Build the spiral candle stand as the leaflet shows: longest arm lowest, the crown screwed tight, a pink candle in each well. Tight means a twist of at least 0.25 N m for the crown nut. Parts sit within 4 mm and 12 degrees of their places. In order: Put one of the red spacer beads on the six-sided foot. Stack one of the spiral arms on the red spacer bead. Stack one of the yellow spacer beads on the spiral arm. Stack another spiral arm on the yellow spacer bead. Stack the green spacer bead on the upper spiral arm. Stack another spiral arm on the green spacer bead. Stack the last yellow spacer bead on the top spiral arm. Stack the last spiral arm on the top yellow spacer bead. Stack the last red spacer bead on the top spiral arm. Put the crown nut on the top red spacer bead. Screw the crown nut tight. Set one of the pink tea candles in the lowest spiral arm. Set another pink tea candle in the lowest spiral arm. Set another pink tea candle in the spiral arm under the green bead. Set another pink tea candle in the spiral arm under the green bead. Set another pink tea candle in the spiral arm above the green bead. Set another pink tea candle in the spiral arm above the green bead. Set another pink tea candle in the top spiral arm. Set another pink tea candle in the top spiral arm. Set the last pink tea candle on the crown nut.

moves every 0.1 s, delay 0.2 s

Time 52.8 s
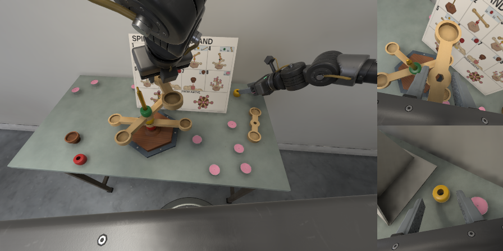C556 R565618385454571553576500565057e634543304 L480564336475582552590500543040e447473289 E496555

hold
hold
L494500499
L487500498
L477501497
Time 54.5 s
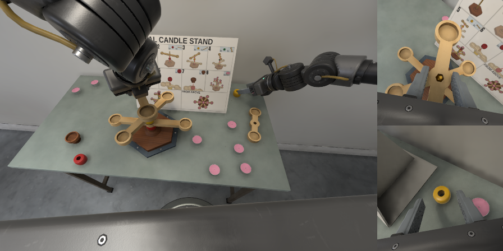C556 R564618385454571554576500565057e634543305 L462577335475582552590500544040e437479297 E496555

R490522511 L500527500
R491520509 L500519499
R494515507 L500514499
R497508504
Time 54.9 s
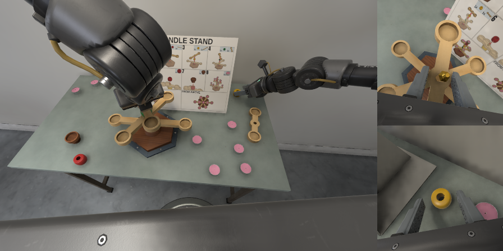C556 R561626389454571553576500565057e629548310 L462589334475582552590500544040e442486304 E496555

Re498500503 L500502500
hold
R500499500501500500460 L500500500500500500518
R500500500500500500460
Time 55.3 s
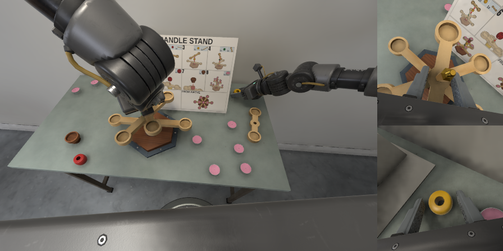C556 R560629390454571554576500565057e628549311 L462592334475582552590500544040e443487305 E496555

R500500500500500500460
hold
hold
hold
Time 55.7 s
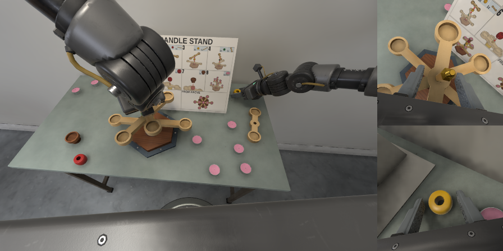C556 R560629390454571554576500565057e628549311 L462592334475582552590500544058e443487305 E496555

R500500500500500500460
R500500500500500500460
hold
hold
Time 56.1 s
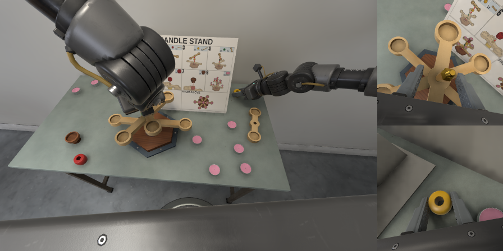C556 R560629390454571554576500565036e628549311 L462592334475582552590500544058e443487305 E496555

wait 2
R500493499 L500493500
R501485497 L500485500500501500500
R500474493500497500500 L500474499500505500500
R499466488500493500500 L500465499500511500500
